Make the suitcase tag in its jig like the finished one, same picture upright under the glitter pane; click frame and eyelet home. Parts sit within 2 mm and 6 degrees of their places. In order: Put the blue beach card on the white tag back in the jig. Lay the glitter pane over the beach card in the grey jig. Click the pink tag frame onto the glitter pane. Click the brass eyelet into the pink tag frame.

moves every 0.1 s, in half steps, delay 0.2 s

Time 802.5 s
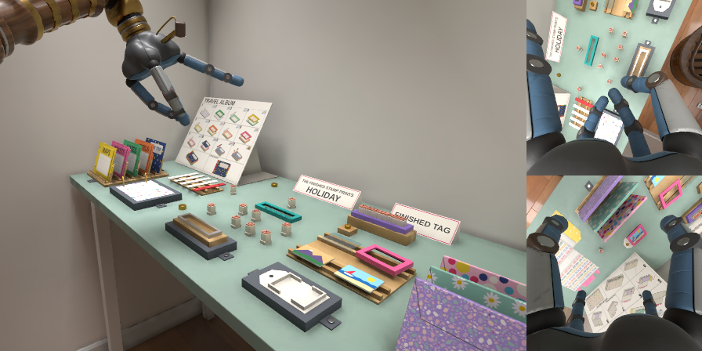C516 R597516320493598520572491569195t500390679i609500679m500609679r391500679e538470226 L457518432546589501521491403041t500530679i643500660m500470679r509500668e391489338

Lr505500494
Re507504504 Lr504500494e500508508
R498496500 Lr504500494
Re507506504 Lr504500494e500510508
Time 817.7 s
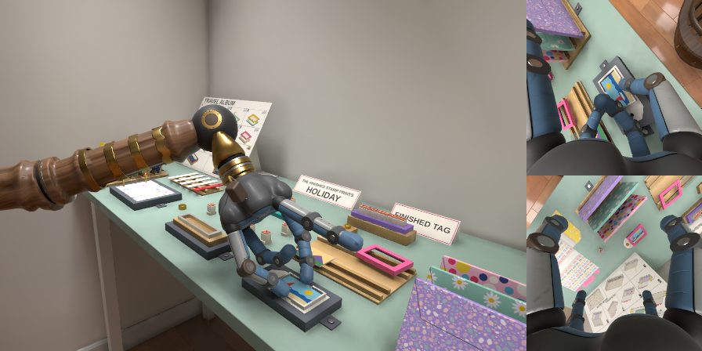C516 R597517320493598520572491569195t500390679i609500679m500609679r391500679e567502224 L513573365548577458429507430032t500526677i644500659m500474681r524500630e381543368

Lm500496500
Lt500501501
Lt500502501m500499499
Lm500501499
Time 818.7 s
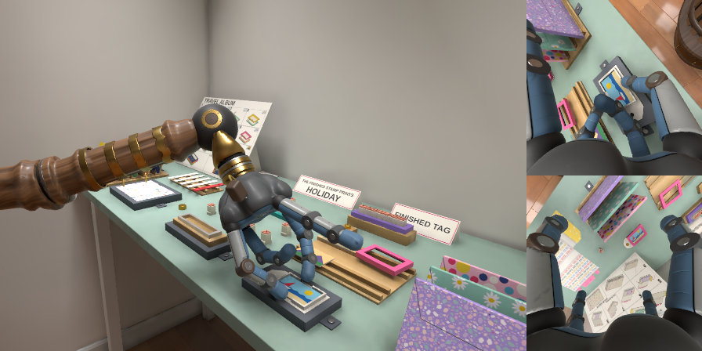C516 R597517320493598520572491569195t500390679i609500679m500609679r391500679e567502224 L513572365548576457429506430041t500532680i644500659m500470679r524500630e381542368

L520464572t500498499
L526470590498500500500
L528480593496502499500
L528488593496502499500
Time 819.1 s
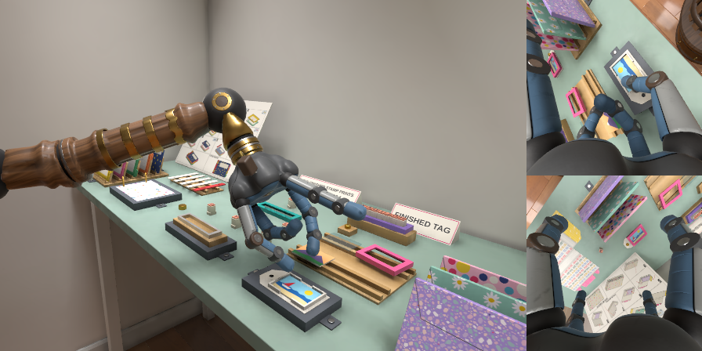C516 R597517320493598520572491569195t500390679i609500679m500609679r391500679e567502224 L519564382548576456428505431040t500530679i644500659m500471679r524500630e386534381

L528492593496500499500e542448557
L528496593496500499500
L525500594496502499500
L526506592
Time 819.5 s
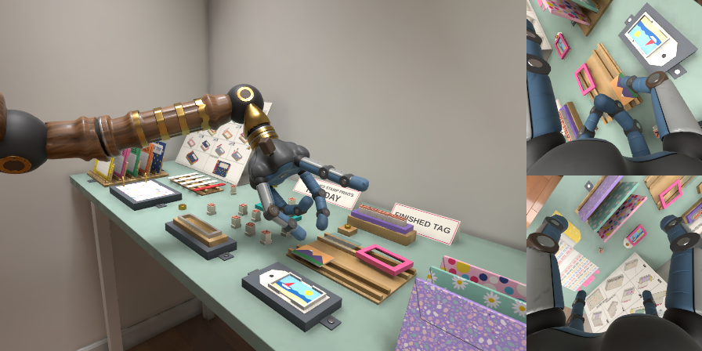C516 R597516320493598520572491569195t500390679i609500679m500609679r391500679e567502224 L526563402547575452427502432040t500530679i644500659m500471679r524500630e396523393

L525512586498500500500
L518516562498500501500
L510516535
L503510515500500500500
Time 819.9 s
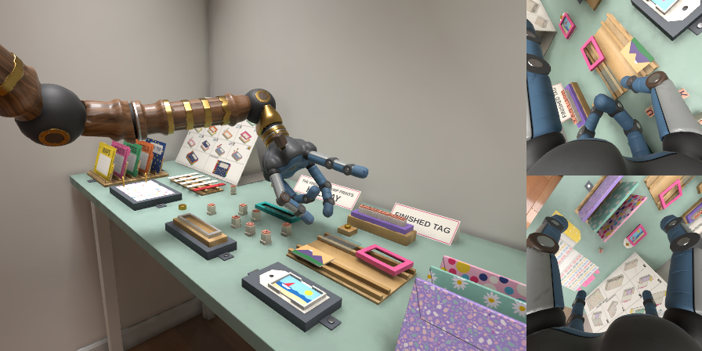C516 R597517320493598520572491569195t500390679i609500679m500609679r391500679e567502224 L531566418545573449426500433040t500530679i644500659m500470679r524500630e408513399

hold
hold
hold
L504500493
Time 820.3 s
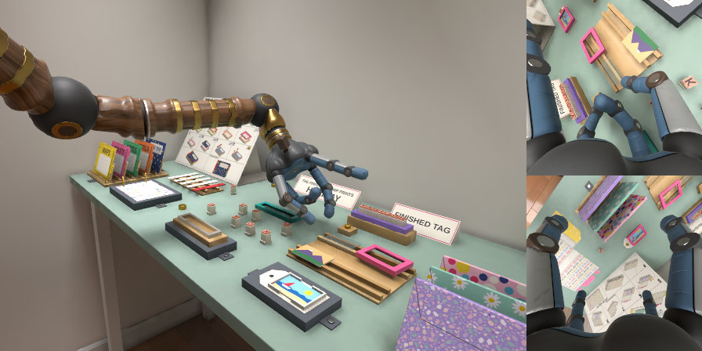C516 R596516320493598520572491569195t500390679i609500679m500609679r391500679e567502224 L531567420545573449426500433040t500530679i644500659m500470679r524500630e410512400

L512502484e511496498
L520506474e517496498
L526510467
L531516466
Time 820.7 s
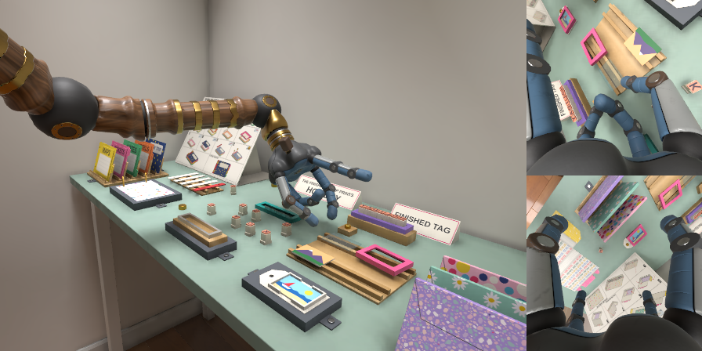C516 R597517320493598520572491569195t500390679i609500679m500609679r391500679e567502224 L534568417545573449426500433040t500530679i644500659m500470679r524500630e411512399

L526522469
L518522477500498498500
L509516488
L501508494
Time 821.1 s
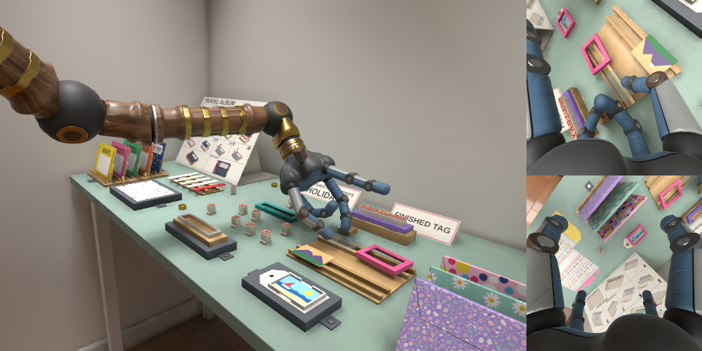C516 R597517320493598520572491569195t500390679i609500679m500609679r391500679e567502224 L540573411546573450426500433040t500530679i644500659m500470679r524500630e415514397

hold
L498498500
hold
Lt500495501m500504500
hold
Lt500494500
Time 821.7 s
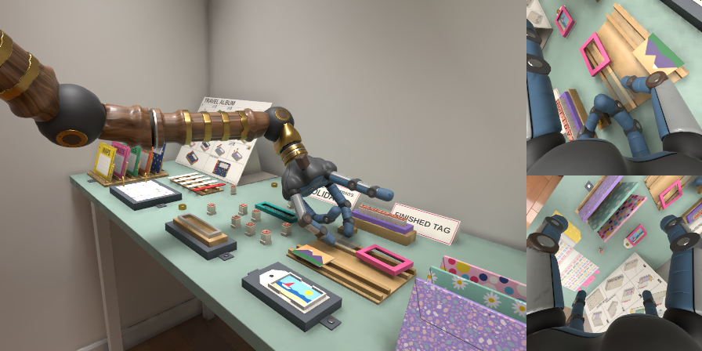C516 R597517320493598520572491569195t500390679i609500679m500609679r391500679e567502224 L541574410546573450426500432038t500529679i644500659m500471679r524500630e415515396

Lt500494499m500504500
Lt500491497m501504500
Lt500491497
Lm501504500
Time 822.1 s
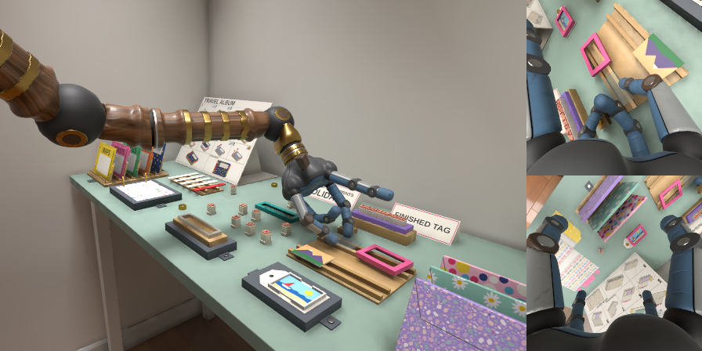C516 R597516320493598520572491569195t500390679i609500679m500609679r391500679e567502224 L541574410546573450426500432027t500521679i644500659m500475680r524500630e415515396

Lt500497499m499504500
Lt500501500
Lt500504500
hold
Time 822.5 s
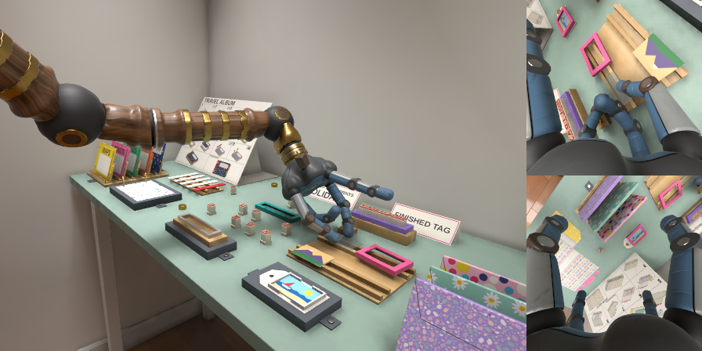C516 R597516320493598520572491569195t500390679i609500679m500609679r391500679e567502224 L540574410546573450426500432024t500519678i644500659m501475682r524500630e415515396

Lt500504501
Lt500504502
L497498497
L495488495t500502502m499502500
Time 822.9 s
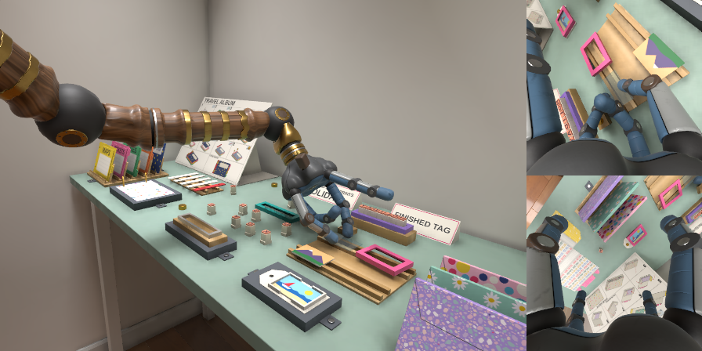C516 R597517320493598520572491569195t500390679i609500679m500609679r391500679e567502224 L541574410546573450426500432025t500523679i644500659m502478681r524500630e415515396

L491476488t500500501m499502500
L477466466t500498500
L464464442501500502500t500497499e454520493
L464472442t500498499e461518493
